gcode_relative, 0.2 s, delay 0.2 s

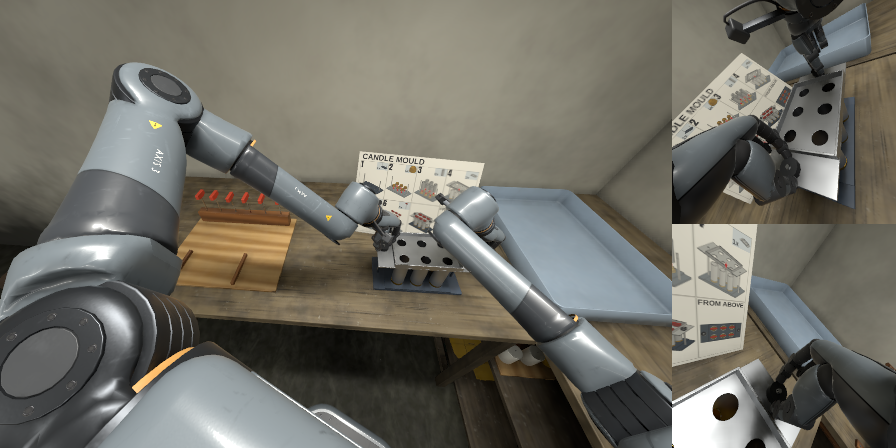R 649 -118 152, -1 -1 -100, 70 -71 0, 12, tips 15 26 123, 25 64 125, 6 45 64, -13 41 57. L 561 106 152, -1 -1 -100, -92 40 1, 12, tips 17 -27 123, 25 -65 124, 6 -45 64, -13 -42 57. Base. Head 27 45. Camera 123 37 647, 63 32 -70, 46 -89 0

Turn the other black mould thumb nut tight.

T1 G91 G1 X0.0 Y0.0 Z0.0 A0.0 B0.1 C0.5 S0.0
T1 M100 (thumb) -1.5 -5.9 1.2
T1 M100 (index) -0.2 4.9 1.7
T2 G91 G1 X0.0 Y0.0 Z0.0 A0.0 B0.0 C1.0 S0.0
T2 M100 (thumb) 0.2 2.3 0.1
T2 M100 (index) 0.1 -1.5 0.2
